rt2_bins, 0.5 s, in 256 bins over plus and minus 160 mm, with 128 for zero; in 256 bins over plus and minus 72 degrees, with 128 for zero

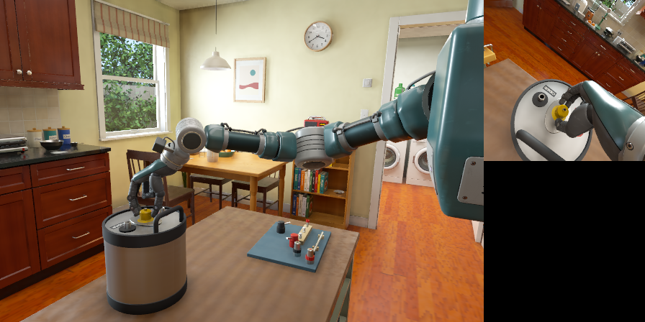R 693 -12 1037, -3 14 -99, 99 16 -1, 30, tips 15 24 124, 24 69 125, 6 69 125, -10 41 65, -21 39 59. Base. Camera 147 521 1310, 46 -87 -19, -88 -47 2

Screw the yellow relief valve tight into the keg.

0 128 128 127 127 127 205 176 128 128 128 128 128 128 128 128 128 128 127 129 128 128 128 128 128 128
